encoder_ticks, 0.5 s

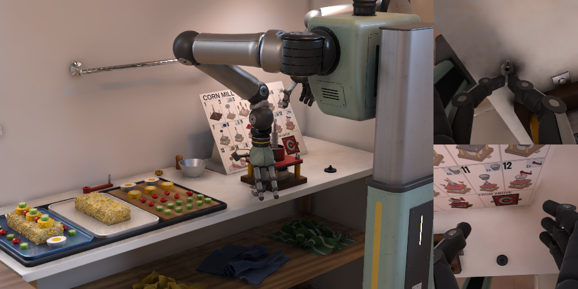R joints 114 51 -118 106 -68 0 -126, 577 -298 215, 25 0 -97, 0 -100 0, 91, tips 0 -55 145, 23 54 147, 0 54 147, -23 54 147. L joints 92 21 -127 123 -57 -17 -24, 346 106 21, 0 0 -100, 87 -49 0, 0, tips 0 10 145, 23 -99 133, 0 -7 146, -23 -102 130. Torso joints 757. Base. Camera -1203 1620 748, 73 -63 -26, -65 -76 0
3342,2628,702,3256,1273,2046,610,91,0,-55,145,23,54,147,0,54,147,-23,54,147,3096,2290,599,3444,1401,1851,1778,0,0,10,145,23,-99,133,0,-7,146,-23,-102,130,757,0,0,2048

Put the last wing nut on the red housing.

3343,2629,702,3257,1273,2046,611,92,0,-55,145,23,54,147,0,55,147,-23,54,147,3138,2301,627,3486,1372,1880,1817,0,0,-2,139,23,-88,141,0,12,137,-23,-89,139,757,0,0,2048
